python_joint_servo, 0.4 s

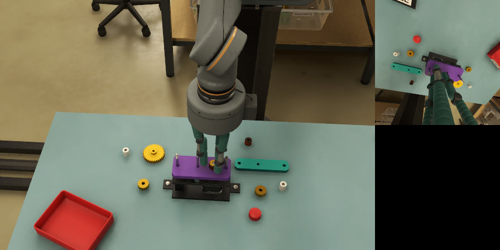R joints 15 -13 39 99 -13 49 -75, 600 -53 100, 0 0 -100, 87 -50 0, 23. Torso joints 817. Base. Camera 1155 -45 857, -65 -7 -76, -8 100 -2
arm.servo_j([0.263, -0.234, 0.678, 1.731, -0.228, 0.858, -1.302])
arm.gripper.move(0.023)
torso.move(0.817)
base.move(0.000, 0.000, 0.000)

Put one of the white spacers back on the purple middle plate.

arm.servo_j([0.231, -0.210, 0.579, 1.693, -0.274, 1.017, -1.184])
arm.gripper.move(0.026)
